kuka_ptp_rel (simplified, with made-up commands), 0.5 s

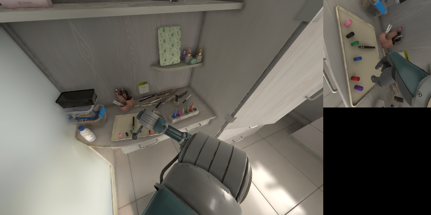R joints -10 31 3 128 3 -85 8, 417 -335 77, -4 -40 -91, 100 -7 -1, 12, tips 15 28 125, 16 66 125, 6 43 74, -10 40 66, -22 39 60. Torso joints 686. Base. Head -53 47. Camera 99 -67 657, 41 -54 -74, -80 -60 0

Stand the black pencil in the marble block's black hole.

PTP_REL {A1 7.87, A2 9.47, A3 -9.42, A4 -9.98, A5 15.80, A6 18.75, A7 -20.73}
GRIP(11.7)
